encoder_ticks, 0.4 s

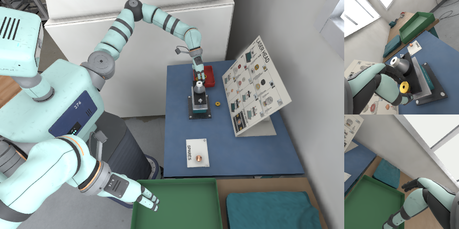R joints 118 71 -77 117 -125 99 -136, 480 -138 351, 0 0 -100, 100 0 0, 81, tips 13 -10 103, 18 89 104, 3 90 105. L joints 64 112 -77 100 -50 53 100, 420 471 157, 0 0 -100, -70 72 1, 34, tips 13 -16 104, 18 -63 105, 3 -63 105. Torso joints 225. Base. Camera 636 -160 801, -32 48 -82, 91 41 -11
3393,2852,1168,3380,621,3173,501,81,13,-10,103,18,89,104,3,90,105,2778,3323,1168,3183,1473,2653,3189,34,13,-16,104,18,-63,105,3,-63,105,225,0,0,2048

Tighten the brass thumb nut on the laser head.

3393,2852,1168,3380,621,3173,501,81,13,-10,103,18,89,104,3,90,105,2777,3319,1167,3177,1476,2658,3178,21,13,-22,104,18,-54,105,3,-56,105,225,0,0,2048
